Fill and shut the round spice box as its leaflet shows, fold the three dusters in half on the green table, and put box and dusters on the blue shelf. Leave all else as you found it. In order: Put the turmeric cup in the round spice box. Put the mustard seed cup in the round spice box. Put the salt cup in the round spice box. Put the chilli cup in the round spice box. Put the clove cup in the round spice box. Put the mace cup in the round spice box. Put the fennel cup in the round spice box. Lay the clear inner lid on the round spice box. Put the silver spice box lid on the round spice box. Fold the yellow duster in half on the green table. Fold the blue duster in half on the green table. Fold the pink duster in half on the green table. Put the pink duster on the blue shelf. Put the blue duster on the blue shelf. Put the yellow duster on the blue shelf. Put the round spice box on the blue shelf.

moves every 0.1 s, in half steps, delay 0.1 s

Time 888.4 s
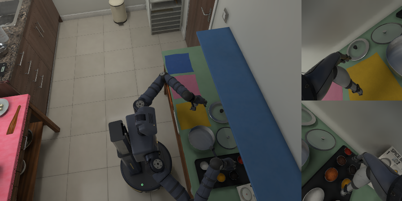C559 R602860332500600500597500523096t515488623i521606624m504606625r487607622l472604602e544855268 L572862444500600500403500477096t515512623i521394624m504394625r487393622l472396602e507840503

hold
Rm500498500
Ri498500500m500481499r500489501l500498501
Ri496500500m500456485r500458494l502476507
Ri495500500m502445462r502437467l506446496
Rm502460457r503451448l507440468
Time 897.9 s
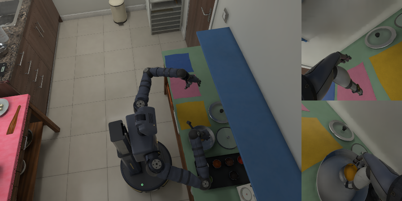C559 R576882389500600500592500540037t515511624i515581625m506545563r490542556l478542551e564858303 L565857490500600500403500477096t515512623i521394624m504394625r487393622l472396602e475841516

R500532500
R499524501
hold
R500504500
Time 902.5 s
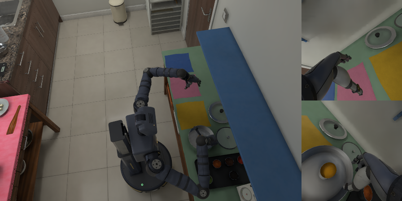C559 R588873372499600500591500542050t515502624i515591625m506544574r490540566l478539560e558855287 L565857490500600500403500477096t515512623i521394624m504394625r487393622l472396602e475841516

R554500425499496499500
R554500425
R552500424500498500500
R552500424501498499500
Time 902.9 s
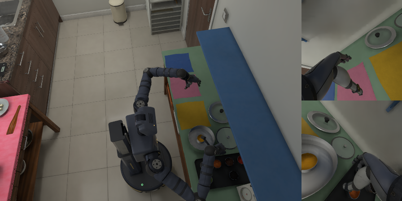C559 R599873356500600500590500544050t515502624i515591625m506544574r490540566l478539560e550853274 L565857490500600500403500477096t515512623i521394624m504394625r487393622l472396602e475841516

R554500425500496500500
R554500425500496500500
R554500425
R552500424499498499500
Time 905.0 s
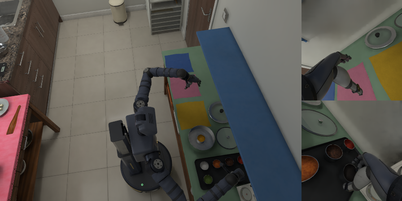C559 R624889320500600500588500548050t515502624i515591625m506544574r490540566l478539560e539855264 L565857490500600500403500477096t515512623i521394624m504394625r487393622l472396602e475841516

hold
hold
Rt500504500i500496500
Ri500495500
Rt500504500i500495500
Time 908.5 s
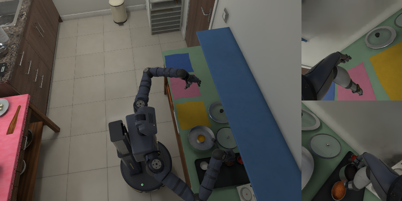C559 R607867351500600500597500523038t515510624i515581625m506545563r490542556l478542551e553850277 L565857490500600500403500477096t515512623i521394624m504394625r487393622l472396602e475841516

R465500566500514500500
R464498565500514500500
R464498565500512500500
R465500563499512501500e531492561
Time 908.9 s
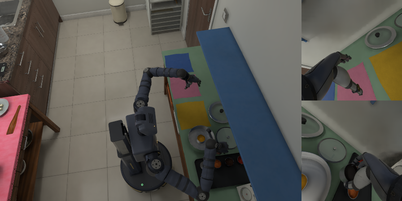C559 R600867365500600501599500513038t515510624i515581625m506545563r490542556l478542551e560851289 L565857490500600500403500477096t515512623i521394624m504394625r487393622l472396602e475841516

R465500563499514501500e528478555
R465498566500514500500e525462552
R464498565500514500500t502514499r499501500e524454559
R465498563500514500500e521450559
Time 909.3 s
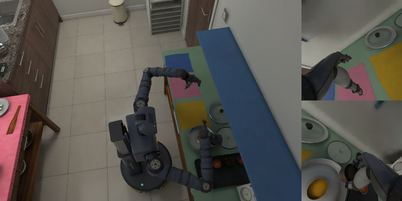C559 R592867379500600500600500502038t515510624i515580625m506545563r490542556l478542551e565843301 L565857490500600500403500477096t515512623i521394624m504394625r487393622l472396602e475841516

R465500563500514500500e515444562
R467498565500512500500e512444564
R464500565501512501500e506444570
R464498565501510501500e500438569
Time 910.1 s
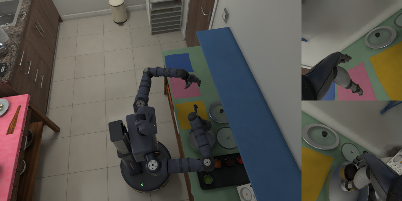C559 R579868405500600500599500488038t516510625i515580625m506545563r489543556l478542551e567822328 L565857490500600500403500477096t515512623i521394624m504394625r487393622l472396602e475841516

R494522508e497488508
R500514500
Rt500514499
hold
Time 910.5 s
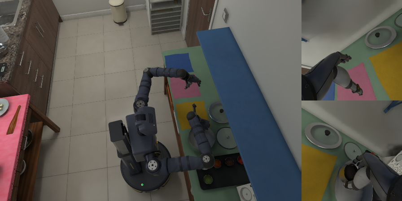C559 R578871406500600500599500488038t516510625i515580625m506545563r489543556l478542551e566820329 L565857490500600500403500477096t515512623i521394624m504394625r487393622l472396602e475841516

hold
R497502500
R497504500500498500500
R497506500
R499508499
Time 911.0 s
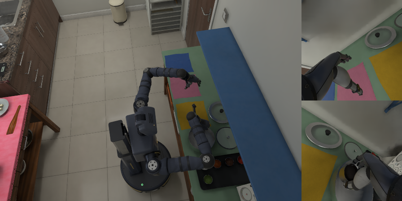C559 R578872406500600500599500489038t516510625i515580625m506545563r489543556l478542551e567821329 L565857490500600500403500477096t515512623i521394624m504394625r487393622l472396602e475841516

R499510499
R499510499
R500510500
R500510500
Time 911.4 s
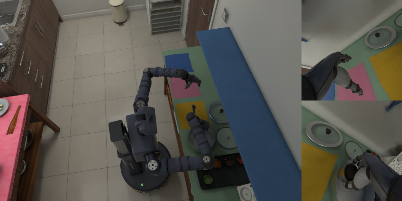C559 R577875406500600500599500489038t516510625i515580625m506545563r489543556l478542551e567822329 L565857490500600500403500477096t515512623i521394624m504394625r487393622l472396602e475841516

R500510500
R500510500
R500510500
R500510500
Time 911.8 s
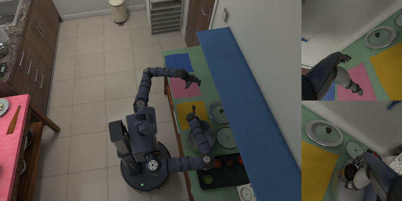C559 R578877406500600500599500489038t516510625i515580625m506545563r489543556l478542551e567823329 L565857490500600500403500477096t515512623i521394624m504394625r487393622l472396602e475841516

R500510500t499514499
R499510499
R499510499
R500510500
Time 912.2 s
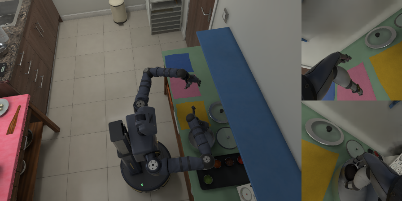C559 R577879406500600500599500489038t515510624i515580625m506545563r489543556l478542551e567825329 L565857490500600500403500477096t515512623i521394624m504394625r487393622l472396602e475841516

R500510500
R500510500
R500510500
R500510500
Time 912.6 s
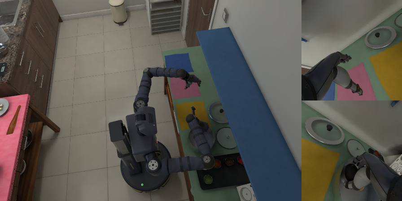C559 R578882406500600500599500489038t515510624i515580625m506545563r489543556l478542551e568826330 L565857490500600500403500477096t515512623i521394624m504394625r487393622l472396602e475841516

R500510500
R500510500
R499510499
R499510499
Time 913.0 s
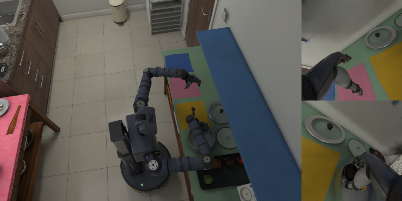C559 R578884406500600500599500489038t515510624i515580625m506545563r489543556l478542551e568827330 L565857490500600500403500477096t515512623i521394624m504394625r487393622l472396602e475841516

R500510500
R500510500
R500510500t502514499
R500510500
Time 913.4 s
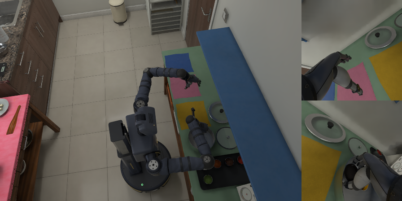C559 R578886406500600500599500489038t515510624i515580625m506545563r489543556l478542551e568829330 L565857490500600500403500477096t515512623i521394624m504394625r487393622l472396602e475841516

R500510500
R500510500
R500508500e500498500
R499506499
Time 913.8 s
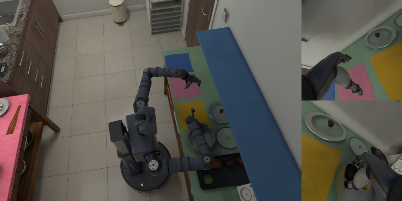C559 R578889406500600500599500489038t516510625i515580625m506545563r489543556l478542551e568830330 L565857490500600500403500477096t515512623i521394624m504394625r487393622l472396602e475841516

R499504499
hold
hold
R500500500
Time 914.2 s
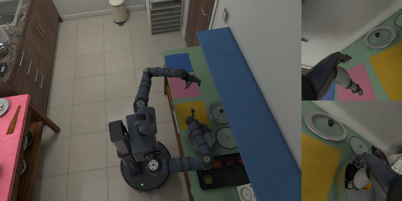C559 R578889406500600500599500489038t516510625i515580625m506545563r489543556l478542551e568830330 L565857490500600500403500477096t515512623i521394624m504394625r487393622l472396602e475841516

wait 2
Rt500507500i500494500
Rt501500500i500499500
Rt500498500i500501500
Rt500497500i500502500
Rt500497500i500503500
Rt500495500i500507500m500499503r500499502l500499501
Rt499498500m500499507r500500504l501497503
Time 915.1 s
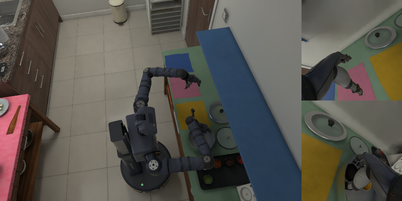C559 R578889406500600500599500489045t516505625i515586625m506544563r489543556l478542551e568830330 L565857490500600500403500477096t515512623i521394624m504394625r487393622l472396602e475841516

Rm500498507r500499503l500499504
Ri500501500m500500506r500498506l501499503
Rm500500505l500501504
Rr500499505l501499504
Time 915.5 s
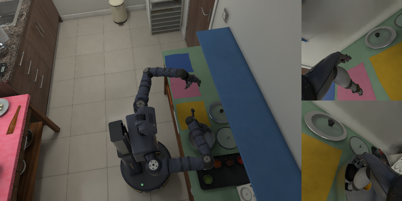C559 R578889406500600500599500489047t515504625i515589625m506543572r490540563l478540556e568830330 L565857490500600500403500477096t515512623i521394624m504394625r487393622l472396602e475841516

Rr500500502l501499504
Rr500500502
R500496500
R500490500
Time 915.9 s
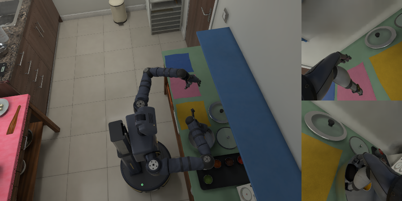C559 R577889406500600500599500489047t515504625i515589625m506543574r490540566l479539560e568830330 L565857490500600500403500477096t515512623i521394624m504394625r487393622l472396602e475841516

R500480500
R500470500
R500460500t500498500i500502500
R499452499
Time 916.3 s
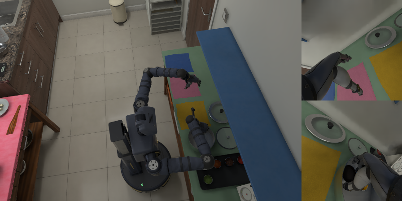C559 R577883406500600500599500489048t515504625i515590625m506543574r490540566l479539560e568827330 L565857490500600500403500477096t515512623i521394624m504394625r487393622l472396602e475841516

R499448493499492499500
R499444484496476498500e493464466
R499454466495466497500e492468446
R497472449493466495500e493482426
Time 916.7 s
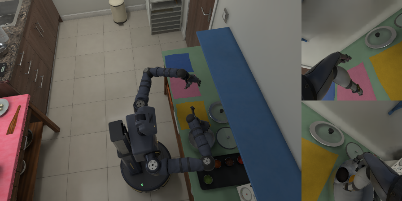C559 R577872402502600498600498504050t515503625i515591625m506543574r490540566l479539560e567820323 L565857490500600500403500477096t515512623i521394624m504394625r487393622l472396602e475841516

R496488439495466497500e490498417
R496496436495464497500e485502411
R498498435493464495500
R496500436493466495500
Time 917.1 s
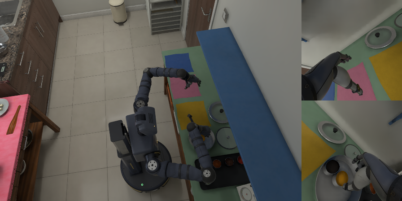C559 R577870387507600493594495533050t515503625i515591625m506543574r490540566l479539560e563820304 L565857490500600500403500477096t515512623i521394624m504394625r487393622l472396602e475841516

R495500435493466498500
R495502435493466498500
R496500436495466497500
R496500436493464495500
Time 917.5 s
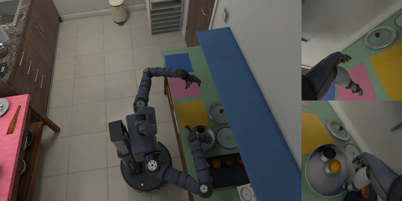C559 R576870375511599491584495553050t515503625i515591625m506543574r490540566l479539560e556824284 L565857490500600500403500477096t515512623i521394624m504394625r487393622l472396602e475841516

R498500435493464495500
R498500435495466497500
R495500435493466498500
R495500435492464497500
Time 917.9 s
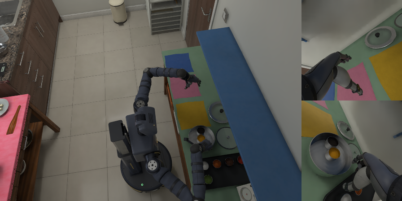C559 R576870360516598490567496574050t515503625i515591625m506543574r490540566l479539560e543829267 L565857490500600500403500477096t515512623i521394624m504394625r487393622l472396602e475841516

R496500436493464495500
R498500435493466495500
R498504435495466497500
R496510436495470497500
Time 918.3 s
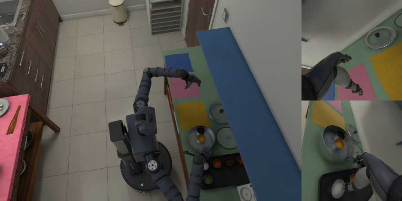C559 R575871346522597491546498589050t515503625i515591625m506543574r490540566l479539560e528834254 L565857490500600500403500477096t515512623i521394624m504394625r487393622l472396602e475841516

R497522446496478498500
R499536463
R500542479
R499540493
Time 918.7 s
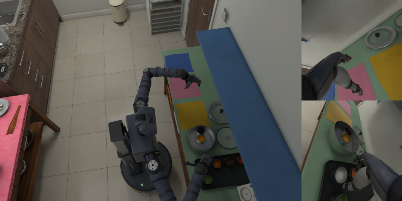C559 R575877338524597491537499593050t515503625i515591625m506543574r490540566l479539560e518838249 L565857490500600500403500477096t515512623i521394624m504394625r487393622l472396602e475841516

R499532499
R500524500
R500514500
R500506500
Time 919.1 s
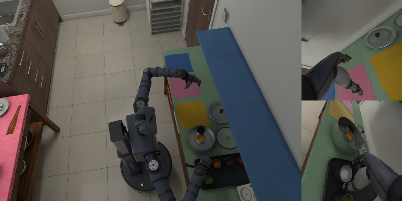C559 R575883337524597491537500593050t515503625i515591625m506543574r490540566l479539560e518839249 L565857490500600500403500477096t515512623i521394624m504394625r487393622l472396602e475841516

hold
hold
R500512500
R500524500
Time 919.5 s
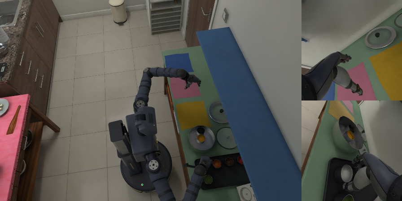C559 R575884337524597491537499593050t515503625i515591625m506543574r490540566l479539560e518839249 L565857490500600500403500477096t515512623i521394624m504394625r487393622l472396602e475841516

R500530500
R500528500499498499500
R499516499
R499504501500500500500
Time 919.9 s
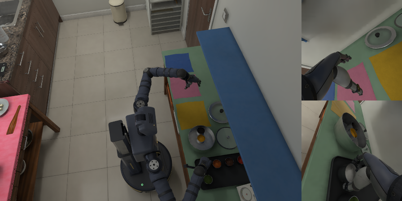C559 R575889337524597491536500593050t515503625i515591625m506543574r490540566l479539560e518840249 L565857490500600500403500477096t515512623i521394624m504394625r487393622l472396602e475841516

R500500500
R500500500
Rt500503500i500496500
Rt500504500i500495500
Rt500504500i500495500
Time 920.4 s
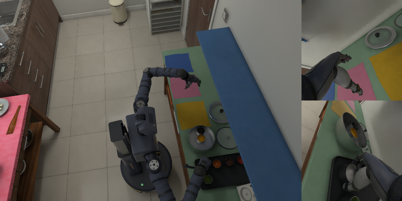C559 R575889337524597491536500593047t515504625i515589625m506543574r490540566l479539560e518840249 L565857490500600500403500477096t515512623i521394624m504394625r487393622l472396602e475841516

Rt500504500i500495500
Rt500504500i500495500
Ri500495500
Rt500503500i500495500
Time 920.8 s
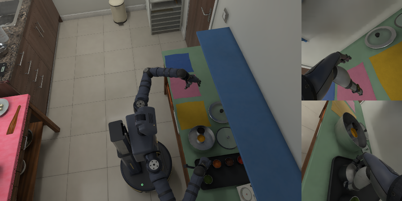C559 R575889337524597491536500593039t515508625i515582625m506543574r490540566l479539560e518840249 L565857490500600500403500477096t515512623i521394624m504394625r487393622l472396602e475841516

Rt500501500i500498500
Rt501507500i501493500m500500499r500500498l500501499
Rt501512499i501488499m500500497r500500497l501500497
Rt501513499i501488499l501500497
Rt501514499i501486498m500500497r500500497l501501497
Rm500500497r500500497l501500497
Rt500514499m500500497r500500497l500500498
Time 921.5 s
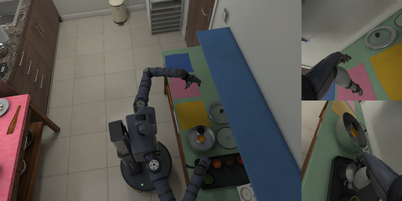C559 R575889337524597491536500593037t515510624i515580625m506543570r490540562l479540556e518840249 L565857490500600500403500477096t515512623i521394624m504394625r487393622l472396602e475841516

Rm500500497r500500497l500500498
R500498500
R500488500m500500497r500501497l500501498
R500476500
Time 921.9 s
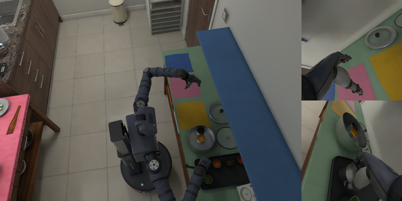C559 R575888337524597491536500593037t515510624i515580625m506543566r490540559l479540553e518840249 L565857490500600500403500477096t515512623i521394624m504394625r487393622l472396602e475841516

R500462500m500500497l500501498
R500450500
R500436503500494500500t501514499m500501499r500501499l500501499
R501430507500488500500
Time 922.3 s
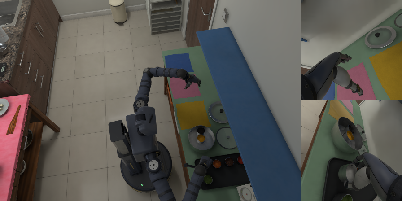C559 R575878338524597491535500594037t515510624i515580625m506544563r490541557l478541551e518838249 L565857490500600500403500477096t515512623i521394624m504394625r487393622l472396602e475841516

R506436522500484500500e530476516 Le501500501
R510450542499482501500m500501499r500502499e550472525
R515472559499482501500e563470537
R519490569500482500500
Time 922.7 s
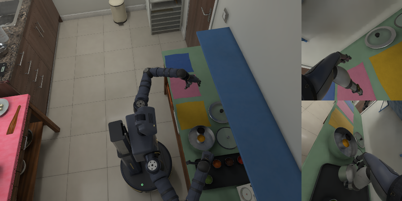C559 R577867346525597494523500597038t515510624i515580625m506545563r490543556l478541551e528833255 L565857490500600500403500477096t515512623i521394624m504394625r487393622l472396602e475842516

R519496572501482499500
R519500572500484500500
R519500572500484500500
R517500573501482499500
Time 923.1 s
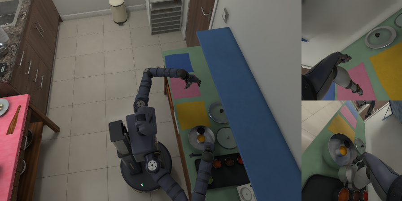C559 R581867362525597497510501599038t515510624i515580625m506545562r490543556l478541551e542829265 L565856490500600500403500477096t515512623i521394624m504394625r487393622l472396602e475841516

R519500572501482499500
R519500572500482500500
R519500572500482500500
R519500572501482499500e542490562
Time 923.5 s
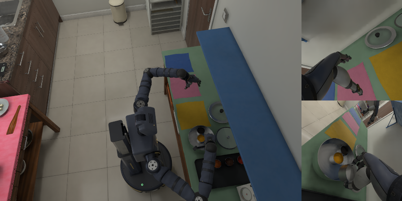C559 R585867378525597500496501600038t515510624i515580625m506545562r490543556l478541551e553828278 L565857490500600500403500477096t515512623i521394624m504394625r487393622l472396602e475841516

R517500570501484499500
R516500569501484499500
R516506560
R513512547500496500500
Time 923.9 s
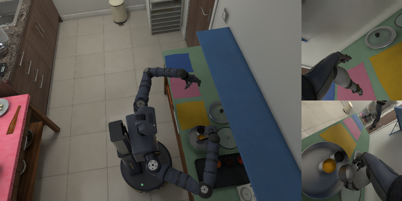C559 R589868392525597503486500599038t515510624i515580625m506545562r490543556l478541551e561827292 L565857490500600500403500477096t515512623i521394624m504394625r487393622l472396602e475841516

R506518527
R502520509
R500514500
R499504499501500499500
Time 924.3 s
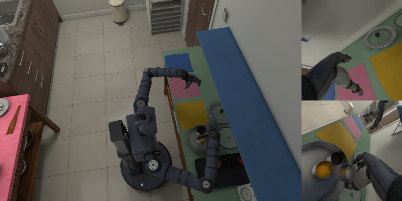C559 R590872396525597503485500599038t515510624i515580625m506545562r490543556l478541551e562829295 L565857490500600500403500477096t515512623i521394624m504394625r487393622l472396602e475841516

R499500499
hold
hold
R499502499
R499506499
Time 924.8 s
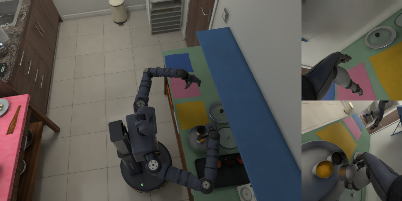C559 R590872396526597504485500599038t515510624i515580625m506545562r490543556l478541551e562829295 L565857490500600500403500477096t515512623i521394624m504394625r487393622l472396602e475841516

R499508499
R499510499
R500510500
R500510500
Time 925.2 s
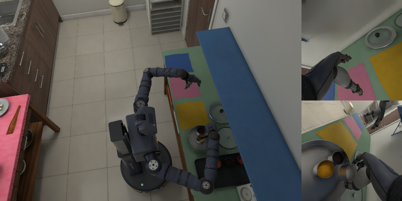C559 R590874396526597504485500599038t515510624i515580625m506545562r490543556l478541551e562830294 L565857490500600500403500477096t515512623i521394624m504394625r487393622l472396602e475841516

R500508500
R500510500
R500510500e499496499
R497510500
